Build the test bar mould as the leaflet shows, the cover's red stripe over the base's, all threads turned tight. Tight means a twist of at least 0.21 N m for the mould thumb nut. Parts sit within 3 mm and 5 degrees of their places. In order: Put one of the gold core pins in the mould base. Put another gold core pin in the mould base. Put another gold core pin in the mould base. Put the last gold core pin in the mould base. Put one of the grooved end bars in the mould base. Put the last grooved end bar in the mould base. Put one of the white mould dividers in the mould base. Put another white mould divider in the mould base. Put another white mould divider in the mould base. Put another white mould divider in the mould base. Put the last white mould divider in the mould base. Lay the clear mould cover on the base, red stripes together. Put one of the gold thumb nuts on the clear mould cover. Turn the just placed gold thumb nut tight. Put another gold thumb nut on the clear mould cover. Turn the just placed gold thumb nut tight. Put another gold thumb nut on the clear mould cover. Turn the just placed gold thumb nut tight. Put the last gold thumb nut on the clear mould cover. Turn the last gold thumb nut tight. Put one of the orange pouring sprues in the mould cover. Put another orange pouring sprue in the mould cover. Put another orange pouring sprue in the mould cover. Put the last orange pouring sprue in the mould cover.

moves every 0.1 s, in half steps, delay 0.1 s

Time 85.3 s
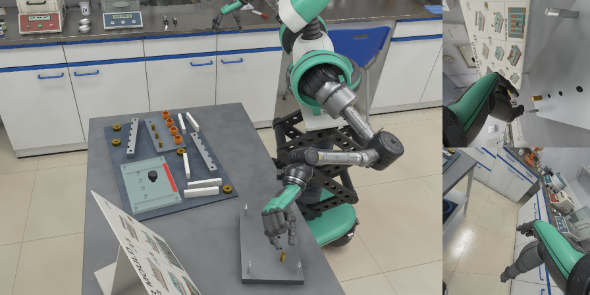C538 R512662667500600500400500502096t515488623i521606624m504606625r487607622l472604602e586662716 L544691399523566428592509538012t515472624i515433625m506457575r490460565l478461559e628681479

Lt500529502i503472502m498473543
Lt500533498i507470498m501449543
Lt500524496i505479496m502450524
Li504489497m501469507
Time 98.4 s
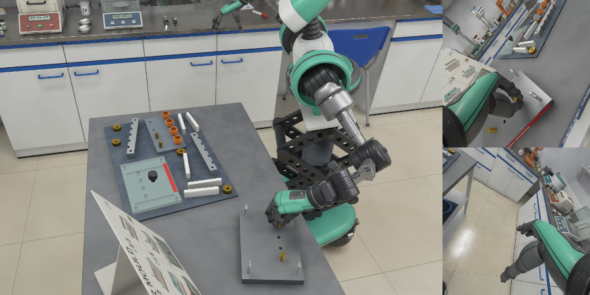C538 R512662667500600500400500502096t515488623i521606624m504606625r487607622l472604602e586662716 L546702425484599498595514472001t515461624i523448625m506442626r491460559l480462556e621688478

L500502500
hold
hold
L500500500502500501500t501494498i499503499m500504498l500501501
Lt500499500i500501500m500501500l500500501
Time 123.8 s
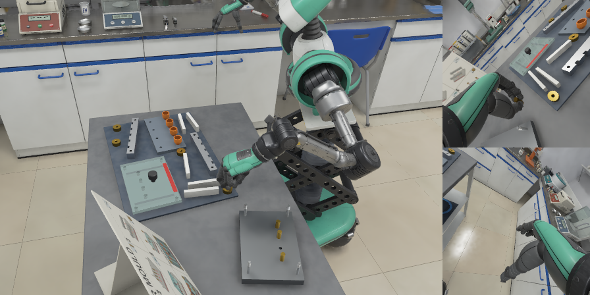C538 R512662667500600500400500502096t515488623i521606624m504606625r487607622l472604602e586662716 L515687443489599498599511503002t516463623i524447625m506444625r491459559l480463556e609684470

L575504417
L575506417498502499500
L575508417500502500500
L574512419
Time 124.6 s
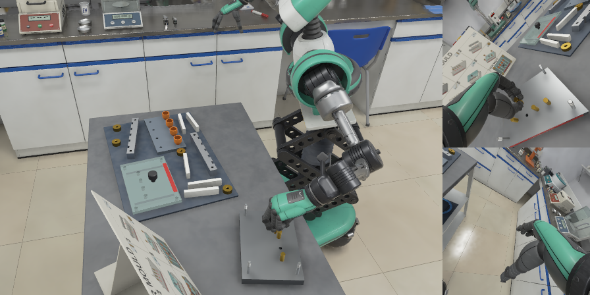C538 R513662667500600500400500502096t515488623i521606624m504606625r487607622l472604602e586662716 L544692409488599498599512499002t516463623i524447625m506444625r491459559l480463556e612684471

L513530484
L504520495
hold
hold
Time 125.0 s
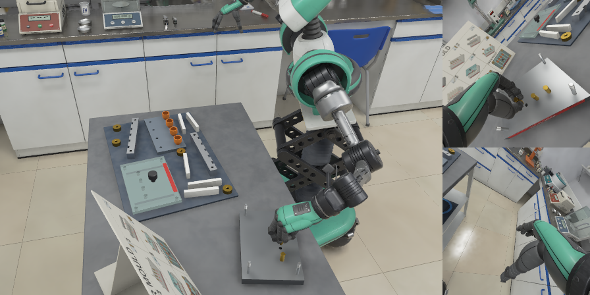C538 R512662667500600500400500502096t515488623i521606624m504606625r487607622l472604602e586662716 L545697407488599498599511499002t516463623i524447625m506444625r491459559l480463556e612684471

hold
L500512500503500499500
L501522498503500497500e503498499
L501522498503500497500e504496500
L500512500
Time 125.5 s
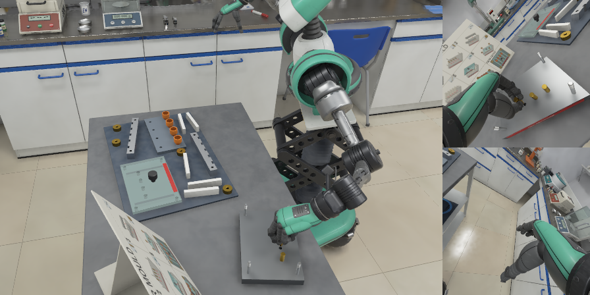C538 R512662667500600500400500502096t515488623i521606624m504606625r487607622l472604602e586662716 L545699407490599499599510499002t516463623i524447625m506444625r491459559l480463556e612684471

L499508502
L500508500
L500506500
hold
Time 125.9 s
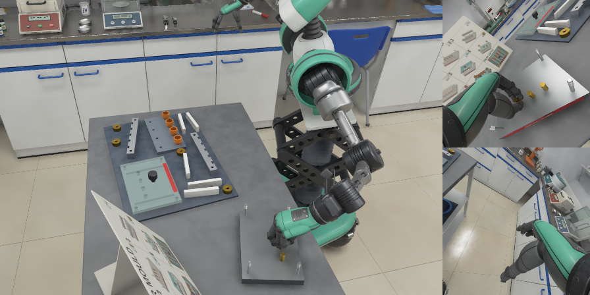C538 R512662667500600500400500502096t515488623i521606624m504606625r487607622l472604602e586662716 L545701407490600499600510499002t516463623i524447625m506444625r491459559l480463556e613685471

hold
L500498500
hold
L500500500
L500504500
L500506500
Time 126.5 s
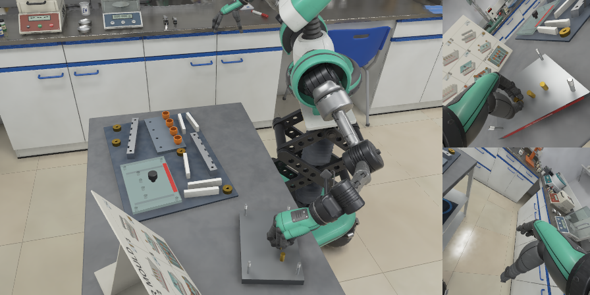C538 R512662667500600500400500502096t515488623i521606624m504606625r487607622l472604602e586662716 L545702407490600499600510499002t516463623i524447625m506444625r491459559l480463556e613685472

L500506500
L500504500
hold
hold
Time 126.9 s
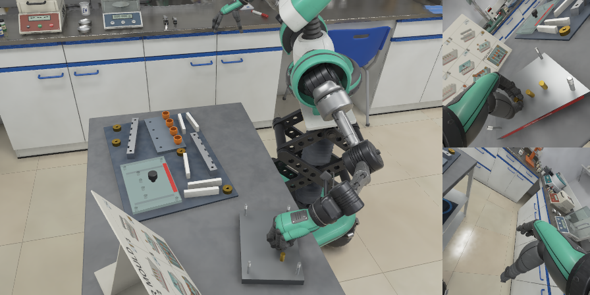C538 R512662667500600500400500502096t515488623i521606624m504606625r487607622l472604602e586662716 L545703407490600499600510499002t516463623i524447625m506444625r491459559l480463556e613685472

hold
Lt500494498i499503499m500503498l500501501
Lt500501500i500501500m500501500l500500501
Li500499500m500499500l500499500
Lt500501500i500498500m500498500l500499499
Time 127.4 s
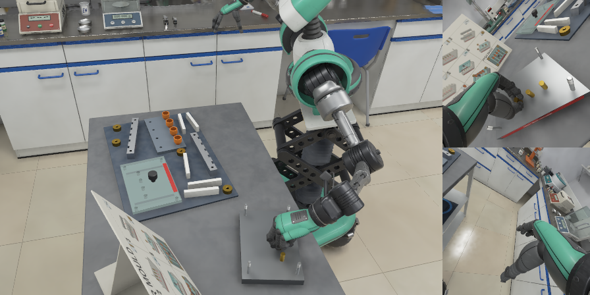C538 R512662667500600500400500502096t515488623i521606624m504606625r487607622l472604602e586662716 L545703407490600499599510499004t516465624i524447625m506444625r491459559l479463557e613685472

Lt500501500i500497500m500498500
Lt500502500i500497500m500497500l501500500
Lt499508500i500491500m500493500r500500502l500500502
Lt499507500i500491500r500502503
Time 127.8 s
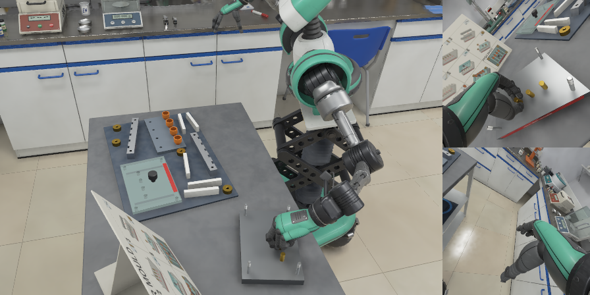C538 R512662667500600500400500502096t515488623i521606624m504606625r487607622l472604602e586662716 L545703407490600499599510499009t516466624i524443625m506440625r491459559l479462556e613685472

Lt499504500r500502503
Lr500500502l500499501
Lr500500502
Lr500500502l500499501
Lr500500502
hold
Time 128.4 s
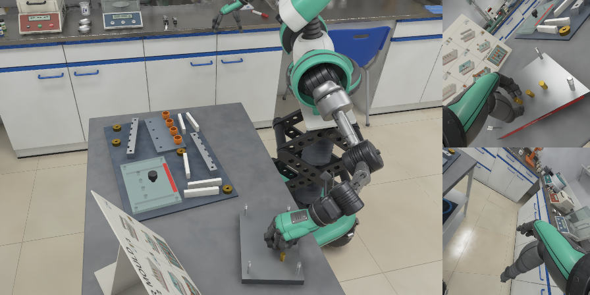C538 R512662667500600500400500502096t515488623i521606624m504606625r487607622l472604602e586662716 L545703407490600499599510499022t515472624i524435625m506435625r491461564l479461559e613685472

Lr499499501
L500498500t500504500i500496500m500496500r499499501
L500486500t500507500i500493500m500493500r500499501
L500474500r500500501
L496460505r500500501
L488454512
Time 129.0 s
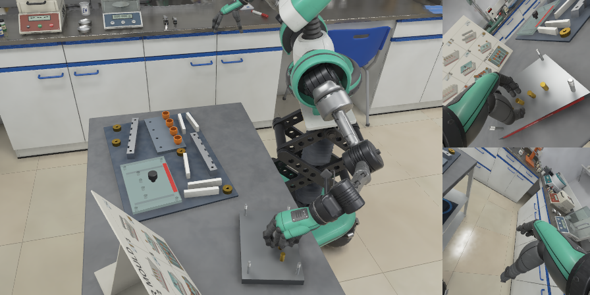C538 R512662667500600500400500502096t515488623i521606624m504606625r487607622l472604602e586662716 L545700407490600499599510499035t515478624i524428625m506429625r490460566l479461559e612684471

L465458535t500500501m500499500
L443470556501500498500
L426482571501498498500
L419486576501498498500
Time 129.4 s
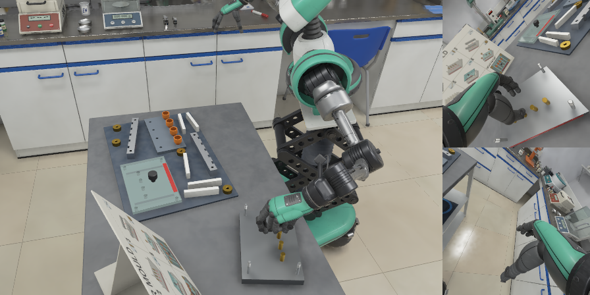C538 R513662667500600500400500502096t515488623i521606624m504606625r487607622l472604602e586662716 L537692415491600499600509499036t515479625i524428625m506428625r490460566l479461559e611684471

L419492578501498498500e496500498
L419492578501498498500e494492493
L420494579
L420494579500498500500
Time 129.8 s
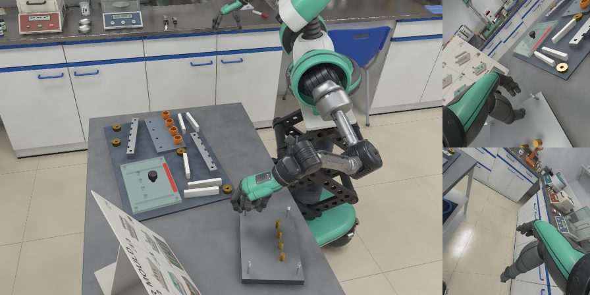C538 R512662667500600500400500502096t515488623i521606624m504606625r487607622l472604602e586662716 L521690431493600499600507501036t515478625i524428625m506427625r490460566l479461559e610683470

L419494576500498500500
L419496576501498498500
L419498578
L419498578501498498500
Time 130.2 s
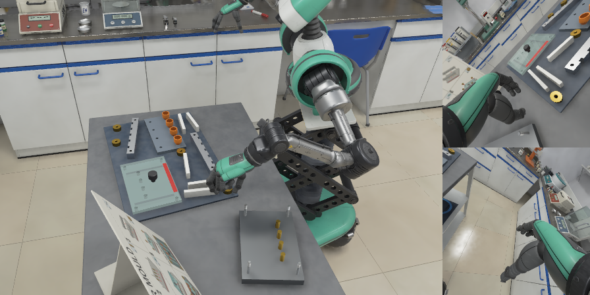C538 R512662667500600500400500502096t515488623i521606624m504606625r487607622l472604602e586662716 L507690445494600499600506502036t515478625i524428625m506427625r490460566l479461559e606680467

L419498578
L420498579e456446477
L421500577500498500500
L419500578
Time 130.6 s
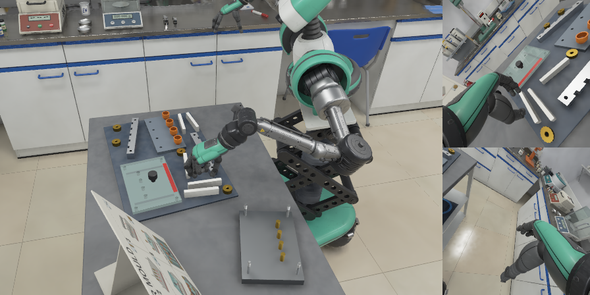C538 R512662667500600500400500502096t515488623i521606624m504606625r487607622l472604602e586662716 L489690464496600499600504503036t515478625i524428625m506427625r490460566l479461559e594668462

L417500577500498500500
L419500578502498501500
L419502576503498499500
L419502578500498500500
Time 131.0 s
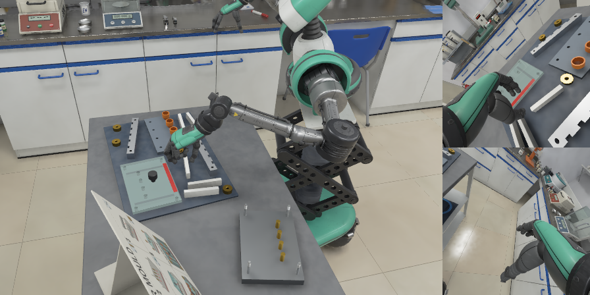C538 R512662667500600500400500502096t515488623i521606624m504606625r487607622l472604602e586662716 L473690480497600499600503505036t515478625i524428625m506427625r490460566l479461559e579652460

L419502578500498500500
L419504578500498500500e404428537
L417504577500498500500e402446545
L416504579500498500500e403456554
